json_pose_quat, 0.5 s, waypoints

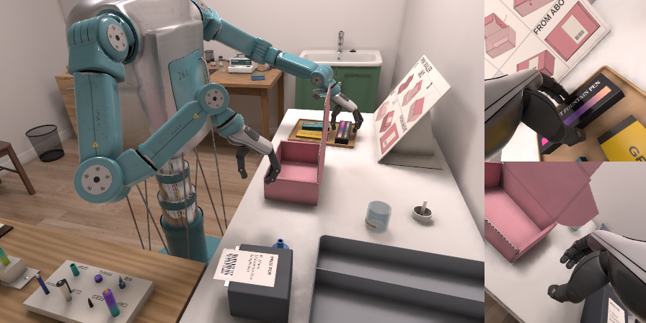R 379 -201 132, -7 -1 -100, 99 11 -7, 44, tips 15 17 124, 21 76 125, 4 76 125. L 584 345 35, 0 0 -100, -100 8 0, 63, tips 15 -8 125, 21 -86 126, 4 -86 125. Base. Camera 563 -822 553, -29 81 -50, 95 30 -6
{"right": {"position": [0.379, -0.201, 0.132], "rotation": [0.023, -0.666, -0.745, 0.025], "gripper": 0.044, "thumb": [0.015, 0.017, 0.124], "index": [0.021, 0.076, 0.125], "middle": [0.004, 0.076, 0.125]}, "left": {"position": [0.584, 0.345, 0.035], "rotation": [0.001, 0.680, -0.734, 0.002], "gripper": 0.063, "thumb": [0.015, -0.008, 0.125], "index": [0.021, -0.086, 0.126], "middle": [0.004, -0.086, 0.125]}, "base": [0.000, 0.000, 0.000]}

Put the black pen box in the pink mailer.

{"right": {"position": [0.378, -0.201, 0.133], "rotation": [0.022, -0.667, -0.745, 0.025], "index": [0.021, 0.077, 0.125]}, "left": {"position": [0.583, 0.346, 0.033], "rotation": [0.000, 0.680, -0.734, 0.002], "gripper": 0.042, "thumb": [0.015, -0.019, 0.125], "index": [0.021, -0.075, 0.126], "middle": [0.004, -0.073, 0.125]}}
